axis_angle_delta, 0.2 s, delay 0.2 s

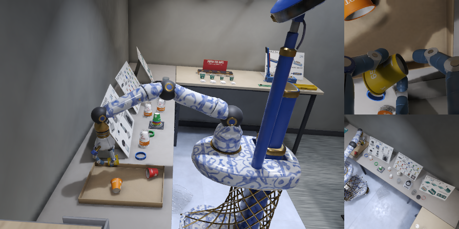R 638 133 89, -8 -2 -100, 71 -70 -4, 41, tips 0 -29 146, 23 13 145, -26 16 146. Base. Camera 359 1111 877, -1 -89 -46, -100 -3 7

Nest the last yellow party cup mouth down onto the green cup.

position: -2.5 -7.8 4.3; rotation: 0.34 -0.88 0.32 14.6; gripper: 2.6; thumb: 0.0 0.3 -0.1; index: 0.0 0.0 0.0; middle: 0.2 -0.4 -0.1
base: 0.0 0.0 0.0
